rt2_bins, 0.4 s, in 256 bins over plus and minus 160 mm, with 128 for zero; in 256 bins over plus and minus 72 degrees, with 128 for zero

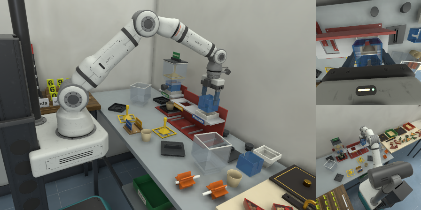R 666 -188 219, 0 0 -100, -6 -100 0, 71. Base. Camera -147 -845 585, 56 74 -38, 82 -57 7

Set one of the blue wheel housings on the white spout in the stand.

0 128 128 122 128 128 128 112 128 128 128
